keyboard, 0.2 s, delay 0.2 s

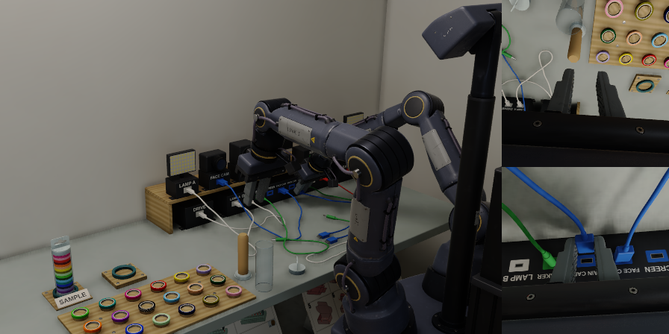R 167 749 1887, -35 82 45, -79 0 -62, 19. L 10 546 1321, -18 95 25, -80 0 -61, 25. Base. Camera 1593, 0 34 94, 100 0 0

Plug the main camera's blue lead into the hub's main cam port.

R> a2 r2 w4 e1 x19
